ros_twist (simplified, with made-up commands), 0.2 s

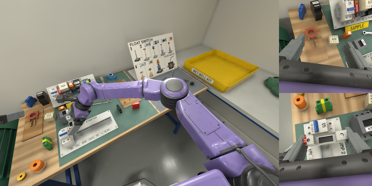R 471 226 96, -16 67 -72, 97 24 0, 87. L 534 448 178, 75 -15 -64, -20 -98 0, 94. Base. Camera 128 -20 586, 67 -19 -72, -27 -96 0

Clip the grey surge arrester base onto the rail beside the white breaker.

right_twist: {linear: {x: -0.032, y: 0.013, z: -0.130}, angular: {x: -0.01, y: 0.01, z: 0.04}}
right_gripper: {position: 0.077}
left_twist: {linear: {x: 0.000, y: 0.000, z: 0.000}, angular: {x: 0.00, y: 0.00, z: 0.00}}
left_gripper: {position: 0.094}
cmd_vel: {linear: {x: 0.000, y: 0.000}, angular: {z: 0.00}}
